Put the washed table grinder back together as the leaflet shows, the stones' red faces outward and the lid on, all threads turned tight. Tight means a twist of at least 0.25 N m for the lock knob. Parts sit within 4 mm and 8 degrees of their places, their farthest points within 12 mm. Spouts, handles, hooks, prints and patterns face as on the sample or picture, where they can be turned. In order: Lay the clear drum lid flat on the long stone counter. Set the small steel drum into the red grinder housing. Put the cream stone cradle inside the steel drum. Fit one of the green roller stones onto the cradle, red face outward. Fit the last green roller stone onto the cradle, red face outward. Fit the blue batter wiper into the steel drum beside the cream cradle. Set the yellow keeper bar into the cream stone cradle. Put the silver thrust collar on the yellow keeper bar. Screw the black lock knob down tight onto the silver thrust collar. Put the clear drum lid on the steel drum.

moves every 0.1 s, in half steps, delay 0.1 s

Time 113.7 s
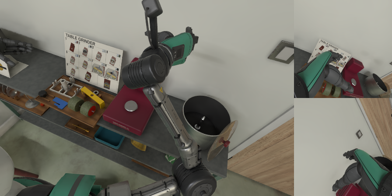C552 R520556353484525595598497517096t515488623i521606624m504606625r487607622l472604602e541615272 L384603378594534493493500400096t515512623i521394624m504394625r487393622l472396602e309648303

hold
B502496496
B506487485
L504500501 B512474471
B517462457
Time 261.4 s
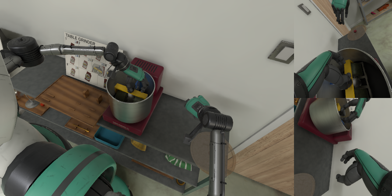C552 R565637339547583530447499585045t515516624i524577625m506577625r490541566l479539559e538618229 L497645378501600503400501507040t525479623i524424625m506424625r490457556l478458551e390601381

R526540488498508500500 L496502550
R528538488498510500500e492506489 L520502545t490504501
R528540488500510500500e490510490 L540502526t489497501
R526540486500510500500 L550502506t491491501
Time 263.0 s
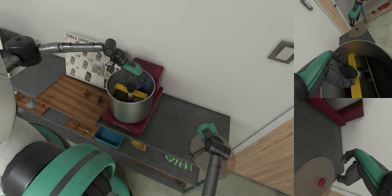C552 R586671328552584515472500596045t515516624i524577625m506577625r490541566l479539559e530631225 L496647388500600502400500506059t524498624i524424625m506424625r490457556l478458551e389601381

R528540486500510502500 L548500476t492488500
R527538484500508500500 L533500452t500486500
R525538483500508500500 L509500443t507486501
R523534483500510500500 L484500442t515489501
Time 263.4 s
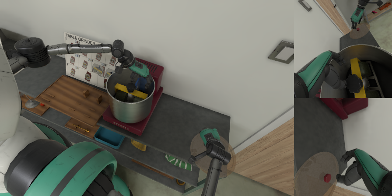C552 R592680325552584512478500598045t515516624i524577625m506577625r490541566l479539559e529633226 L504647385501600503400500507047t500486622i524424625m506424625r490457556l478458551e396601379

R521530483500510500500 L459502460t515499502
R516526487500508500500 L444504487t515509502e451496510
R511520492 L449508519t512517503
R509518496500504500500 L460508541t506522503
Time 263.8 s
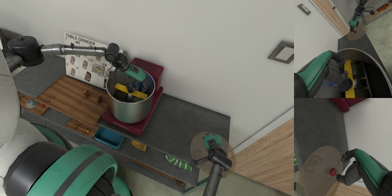C552 R597686321552585508485500599045t515516624i524577625m506577625r490541566l479539559e528635227 L498646378501600503400501507028t521467621i524424625m506424625r490457556l478458551e390600381

R508514498 L469506539t498523503
R506508501 L476504523t495518501
R504504501500502500500 L487502507t494510500
L496500499t491496500i500499500m500499500r500501502l500501501
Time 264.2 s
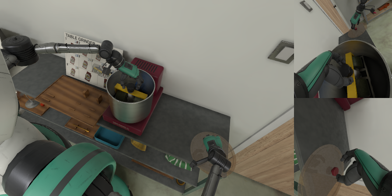C552 R598689321552585507486500599045t515516624i524577625m506577625r490541566l479539559e528636228 L492647384501600502400501506053t525492624i524424625m506424625r490457556l478458551e384601381

Lt491491500r500502506l501502505
Li500499500r500501504l501501504
Lr500503504l501501503
Lt499498500r500502504l501502503
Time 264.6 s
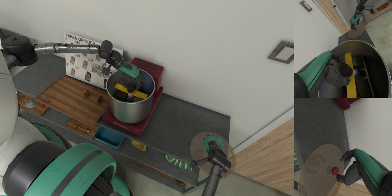C552 R598689321552585507487500599045t515516624i524577625m506577625r490541566l479539559e528636228 L492647384501600502400501507047t516485624i524423625m506423625r490459561l478460555e384601381

hold
R498500500 Ll500500502
Lr500499501
Lr500499501l500499501
Lr500499501l500500501
Lt500498500
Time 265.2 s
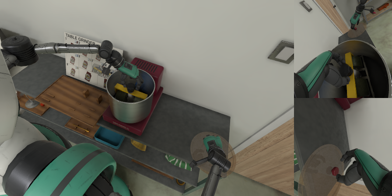C552 R598689321552585507487500599045t515516624i524577625m506577625r490541566l479539559e528636228 L492647384501600502400501507046t515485624i524423625m506423625r490460565l478461559e384601381

Lt500500501i500505500m500505500r500500501l500500501
Li500511500m500510500
Lt500490499i500503500m500503500r500500499
Lt502472494i499510498m499509497r500500497l501499498
Lt504458486i498516495m499515494
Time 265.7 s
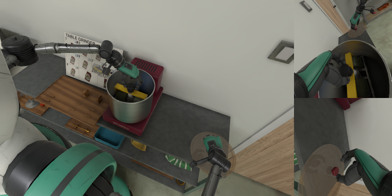C552 R598689321552585507487500599045t515516624i524577625m506577625r490541566l479539559e528636228 L492647384501600502400500507041t515484625i524428626m506428625r490460565l478461559e384601381

Lt504456484i498520494m499518493r500500497l501499497
L502498500500506500500t505456483i497523493m500521492r500500497
L502498500500518500500l500500498
L502498500500526500500r500500497l500500498
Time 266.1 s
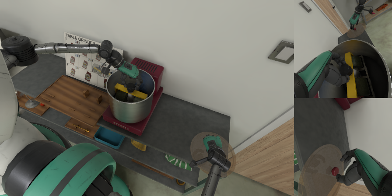C552 R598689321552585507487500599045t515516624i524577625m506577625r490541566l479539559e528636228 L492647384501600502400500510037t516481624i524428625m506429625r490460561l479460556e384601381

L502498498500528500500t503456483l500500498
L500500498500526500500
L500500498500524500500t499456483m500519493r500499498l500499498
L499498496500524500500
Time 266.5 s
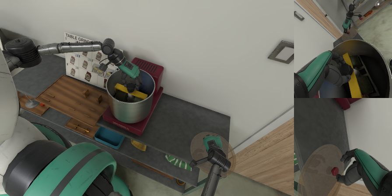C552 R598689321552585507487500599045t515516624i524577625m506577625r490541566l479539559e528636228 L492647384501600502404500528037t520481625i523428625m506430625r490460559l479460554e386603381

L499498496500524500500t497457483m500518493r500499498l500499498
L499500496500518500500
L499498496500510500500t496458484i498522494r499499499l500499499
hold
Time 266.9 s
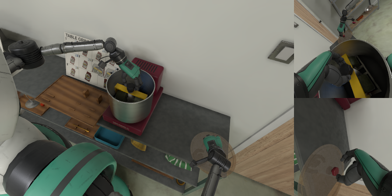C552 R598689321552585507487500599045t515516624i524577625m506577625r490541566l479539559e528636228 L492647384501600502409500541037t520481625i523427625m506430625r490459557l478458551e389604380

hold
L499500496500522500500t494458484i499522493r500499499
L499500496500538500500e525500495
L499498496500530500500
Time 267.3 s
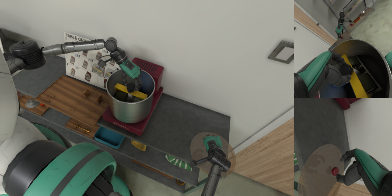C552 R598689321552585507487500599045t515516624i524577625m506577625r490541566l479539559e528636228 L492647384501600502413500549037t520481625i523428625m506430625r490458556l478458551e390604380

Lt492459484m500517493r500499500
hold
hold
Lt495478495i499511498m501509497
R502500500 L500496498t501500500i500501500m501500500
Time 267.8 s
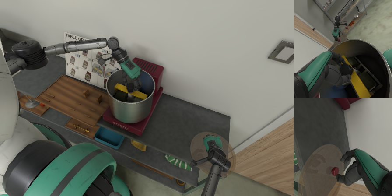C552 R598689321552585507487500599045t515516624i524577625m506577625r490541566l479539559e528636228 L492647384501600502417500555037t521481625i523428625m505430625r490457556l478458551e392604380

Lt500501500i500499500m500499500
L498496498t499501500i500498500m500499500
R500502498 Lt499501500i500498500m500498500
R502504500 L498494500t499501500i500497500m500498500
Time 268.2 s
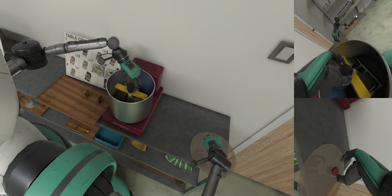C552 R598689321552585507487500599045t515516624i524577625m506577625r490541566l479539559e528636229 L492647384501600502417500556042t522484625i523426625m505428625r490457556l478458551e393604380

R510510500 L500482500t497507499i500492500m500491500r500501502l501502502
R519518502 L498468502500498500500t496506500m501490500r500502506l500501503
R525530503 L487444505502496500500t496504500i500496500m501493500r500501504l501502505
R527538503 L471424506506492499500t497500500r500501506l500501504
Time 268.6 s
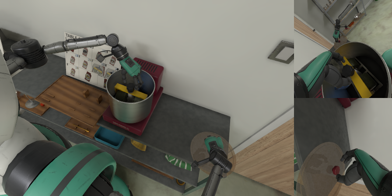C552 R601693322552585507487500599045t515516624i524577625m506577625r490541566l479539559e528637231 L492642384501600502417500556056t518490625i523418625m506419625r490459560l478459554e393603380

R525536501502500500500 L442430506513486495500t498499500r500501505
R519528502 L416450509519482494500t498499500r500502503l500500502e396468509
R506516501 L398468509521480494500r500500502
R502502500 L394478510523478493500r500500501l501500502
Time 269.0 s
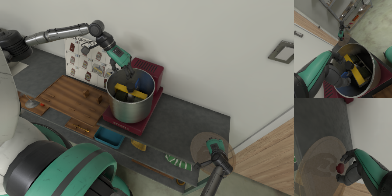C552 R606700322552585508487499599045t515516624i524577625m506577625r490541566l479539559e529640237 L478629386504599514411497546056t515489625i523418625m506418625r490460565l478460557e378596382

L396484509523478493500
L398486509523478493500
R500500500 L398486509521478494500l500501501
L396486509521478494500
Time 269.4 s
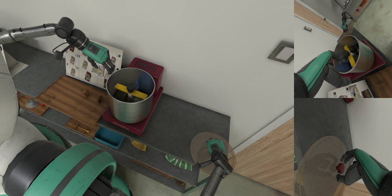C552 R606700322552585508487499599045t515516624i524577625m506577625r490541566l479539559e529640237 L456625389506595532405496530056t515489625i523418625m506418625r490460566l479460559e352594378

L396484509523478493500
L396484509523478493500
L400486511521480494500
L408488509520480496500
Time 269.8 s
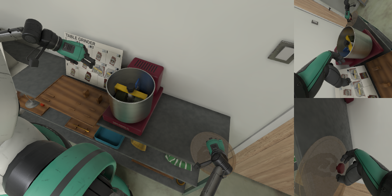C552 R606700322552585508487499599045t515516624i524577625m506577625r490541566l479539559e529640237 L434622392505588548401498514056t515489625i523418625m506418625r490460566l478461560e329593364

L430490508516484497500
L454492505512490498500
L478498504
hold
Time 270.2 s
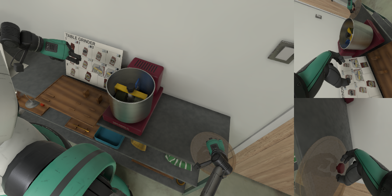C552 R606700322552585508487499599045t515516624i524577625m506577625r490541566l479539559e529640237 L420619393503582557400500504056t515489625i523418625m506418625r490460566l478461560e316592348

L500500502
hold
Rt500503500i500498500m500497500
Rt500509500i500493500m500492500
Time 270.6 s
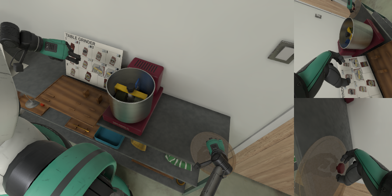C552 R606700322552585508487499599045t515517624i524577625m506577625r490541566l479539559e529640237 L420619394503582557400500504056t515489625i523418625m506418625r490460566l478461560e315592348

Rt500512500i500489500m500488500
Rt500510500i500489500m500488500
Rt500497500i500489500
Rt500507498i499499499m500497498
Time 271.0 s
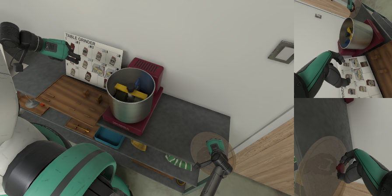C552 R606700322552585508487499599029t515523625i524567625m506568626r490541566l479539559e529640237 L420619394503582557400500504056t515489625i523418625m506418625r490460566l478461560e315592348

Rt501519495i498497498m500494496r500500497l500500498
Rt503530491i498495497m500493495
R500496500t502526493i499492498m500490496r500500497l501500497
R500480500i499489497m499487495r500500497
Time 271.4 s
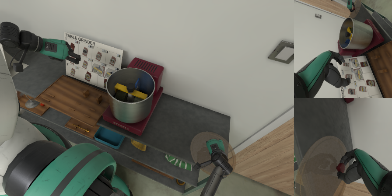C552 R606700322552585508487499599027t515526624i524568625m506569625r490540563l479539557e529640237 L420619394502582557400500504056t515489625i523418625m506418625r490460566l478461560e315592348

R498460502i498488497m499486495l501501498
R492432510r500500497l500500498
R480412521
R467406536i499488497r500501497l500500498
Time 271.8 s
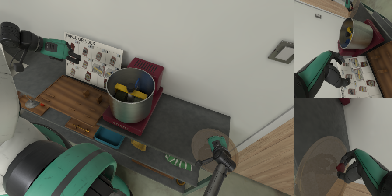C552 R605690323552585508487499599027t516526624i523568625m506568625r490540560l479540555e530637234 L420619394502582557400500504056t515489625i523418625m506418625r490460566l478461560e315592348

R455414550
R449420558
R447420560r500501498l500501498
R447420558
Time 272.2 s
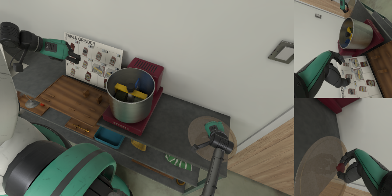C552 R595672334552585508487499599027t516526624i524568625m506568625r490541558l479540553e533633234 L420619394502582557400500504056t515489625i523418625m506418625r490460566l478461560e315592348

R447422558
R446422556r499501499l500501499
R444422556
R440424553
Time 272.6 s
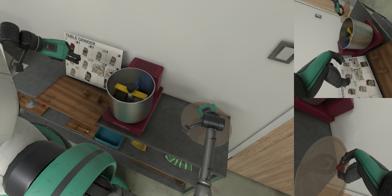C552 R584655346552585508487499599027t516526624i524568625m506568625r490542556l478541551e536631241 L420619394502582557400500504056t515489625i523418625m506418625r490460566l478461560e315592348

R435424552
R432426549
R430428545
R423434543
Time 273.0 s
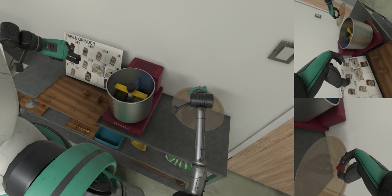C552 R570640357552585508486499599027t516526624i524568625m506568625r490543556l478542551e539630252 L420619394502582557400500504056t515489625i523418625m506418625r490460566l478461560e315592348

R416440540e496502570
R410452539
R403464536
R397476534500500498500
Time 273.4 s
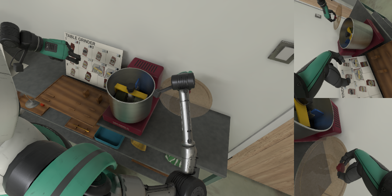C552 R552628366552585508486499599027t516526624i524567625m506568625r490543556l478542551e539630266 L420620394502582557400500504056t515489625i523418625m506418625r490460566l478461560e315592348

R394488532
R394494530
R394496530
R394498530
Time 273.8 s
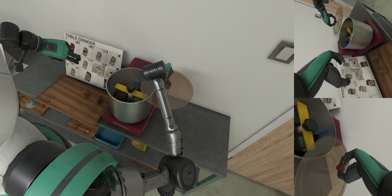C552 R529626372553584508486499599027t516526624i524567625m506568625r490543556l478542551e534632279 L420619394502582557400500504056t515489625i523418625m506418625r490460566l478461560e315592348

R394498528
R394498528
R394496530
R396498530t500524492m500487496
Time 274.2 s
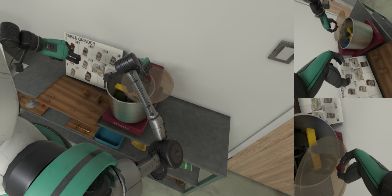C552 R507626379553584508486500599027t516526624i524567625m506568625r490543556l478542551e526632294 L420619394502582557400500504056t515489625i523418625m506418625r490460566l478461560e315592348

R405500526
R436512515
R467522507
R490518502
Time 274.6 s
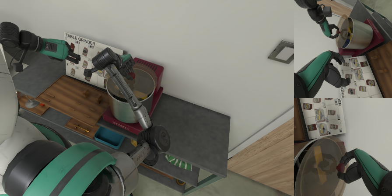C552 R490627383553584507486500599027t515526624i524567625m506568626r490543556l478542551e517632305 L420620394503582557400500504056t515489625i523418625m506418625r490460566l478461560e315592348

R500506500
hold
hold
R500510498500500502500
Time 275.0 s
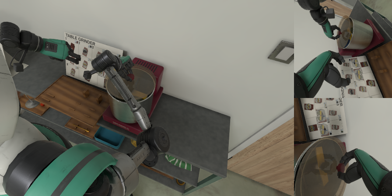C552 R489629384553585508486499599027t515526624i524567625m506568626r490543556l478542551e516633304 L420619394502582557400500504056t515489625i523418625m506418625r490460566l478461560e315592348

R502520498501500504500
R502522498503500504500
R502518500
R500518500
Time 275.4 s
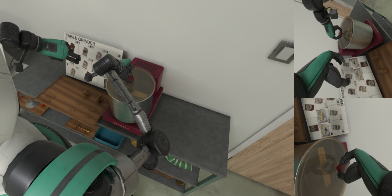C552 R489633383551586509486498599027t515526624i524567625m506568626r490543556l478542551e517635302 L420619394502582557400500504056t515489625i523418625m506418625r490460566l478461560e315592348

R500516500
hold
R500504498t503524492
hold
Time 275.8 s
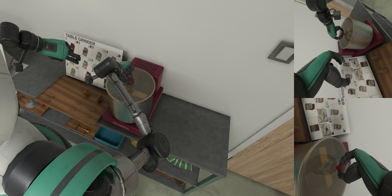C552 R489635384551585509486498599027t514526624i524567625m506568626r490543556l478542551e517637301 L420619394503582557400500504056t515489625i523418625m506418625r490460566l478461560e315592348

hold
R500502500t502518495i499492498m500489496
Rt501506499i500497500m500496499
R500500500t500499500i500501500m500501500
R500496500t500499500i500501500
R492486500t500499500i500502500m500502500
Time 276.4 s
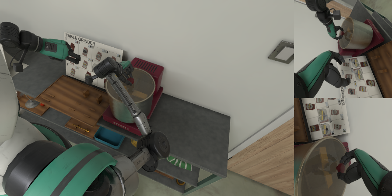C552 R489635383551585509486498599030t514524624i524568625m506570626r490543556l478542551e517637301 L420620394502582557400500504056t515489625i523418625m506418625r490460566l478461560e315592348

R483470495t500499500i500502500m500502500
R475444479t500495500i500506500m500506500r500499501l500499501
R473424459t500491500i500509500m500509500r501497503
R483422440m500507499r500498506l501498505e510464518
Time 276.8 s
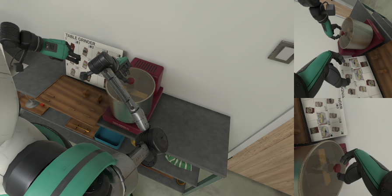C552 R485627380551586509486498599037t514521624i524573625m506574626r490542556l478541551e515634304 L420620394502582557400500504056t515489625i523418625m506418625r490460566l478461560e315592348

R496432429l501499504e561420500
R503448436r500500503l501498504e579402488
R506466452t501499500i500501500r500500502l501499503e560420485
R503484475r500500502e529458492
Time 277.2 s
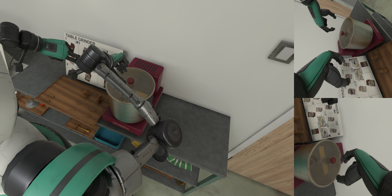C552 R484614367552585510486497599049t514515624i524579625m506579625r490540562l479539556e524620305 L420619394503582557400500504056t515489625i523418625m506418625r490460566l478461560e315592348

Rr500500502e509484496
Rr500500502l500500502
R500498500r500500502
hold
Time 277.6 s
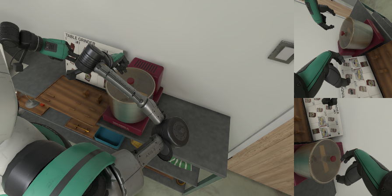C552 R484613366551585509486498599050t515514624i524579625m506579625r490540565l479538559e528615304 L420619394503582557400500504056t515489625i523418625m506418625r490460566l478461560e315592348

Rr500500501
hold
R502498500
hold
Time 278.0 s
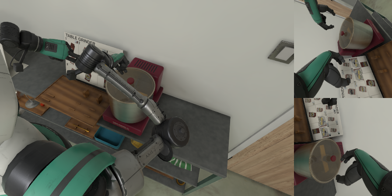C552 R484613365551586509486498599050t515514624i524579625m506579625r490540566l479538559e528615304 L420619394502582557400500504056t515489625i523418625m506418625r490460566l478461560e315592348

hold
hold
hold
hold
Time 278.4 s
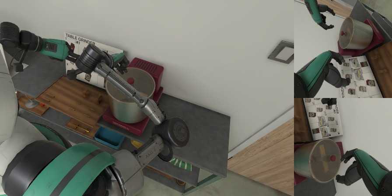C552 R485612365551586509486498599050t515514624i524579625m506579625r490540566l479539559e528615304 L420619394502582557400500504056t515489625i523418625m506418625r490460566l478461560e315592348

hold
hold
hold
hold
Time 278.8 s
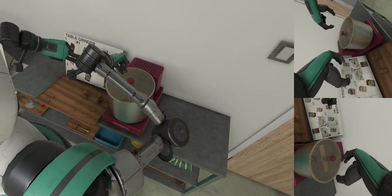C552 R485612365551586509486498599050t515514624i524579625m506579625r490540566l479539559e528615304 L420619394502582557400500504056t515489625i523418625m506418625r490460566l478461560e315592348

done
